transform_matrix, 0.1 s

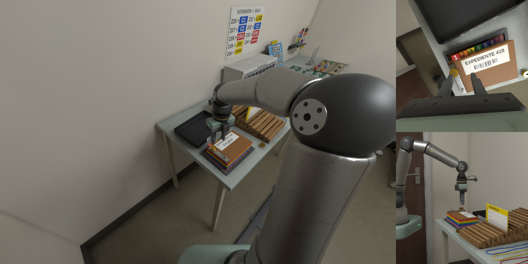R 490 59 118, 0 0 -100, 46 -89 0, 42. Base. Head 0 42. Camera 16 150 588, 74 0 -67, 0 -100 0
matrix: 0.888 0.460 0.003 0.490 0.460 -0.888 -0.001 0.059 0.003 0.003 -1.000 0.118; gripper: 0.042
base: 0.000 0.000 0.000
head: -0.001 0.732

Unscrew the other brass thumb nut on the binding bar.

matrix: 0.929 0.370 0.005 0.481 0.370 -0.929 0.004 0.076 0.006 -0.002 -1.000 0.111
